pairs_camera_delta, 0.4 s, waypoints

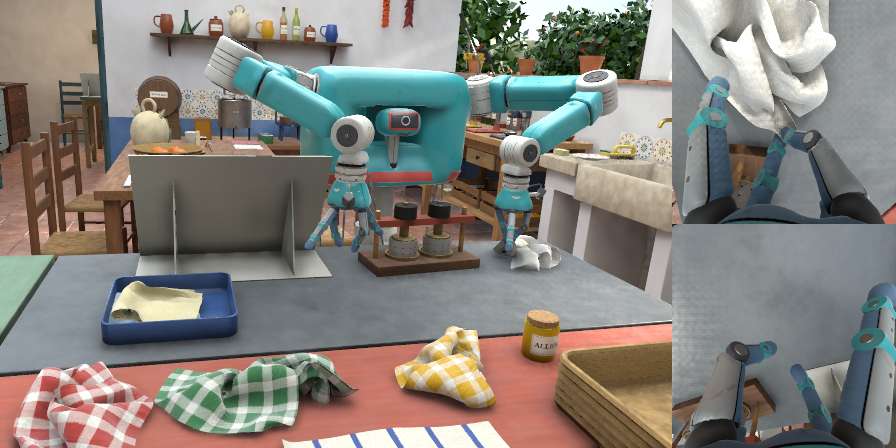R 21 38 1127, -5 96 27, -67 -23 71, 26, tips 0 -20 123, 96 0 109, 0 20 123, -92 0 112. L 419 36 1389, -3 96 27, 96 11 -27, 0, tips 0 3 123, 77 0 122, 0 -3 127, -78 0 121. Base. Camera 452, 4 -96 -26

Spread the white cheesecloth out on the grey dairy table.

R: position x=+0 y=+0 z=+0 thumb thumb_x=+0 thumb_y=+0 thumb_z=+0 index index_x=+0 index_y=+0 index_z=+0 middle middle_x=+0 middle_y=+0 middle_z=+0 ring ring_x=-4 ring_y=+0 ring_z=-4 | L: position x=+2 y=-1 z=-6 rotation rx=+0.0 ry=+1.0 rz=+0.3 thumb thumb_x=+0 thumb_y=-30 thumb_z=-27 index index_x=+0 index_y=+0 index_z=+0 middle middle_x=+0 middle_y=+47 middle_z=-47 ring ring_x=+0 ring_y=+0 ring_z=+0
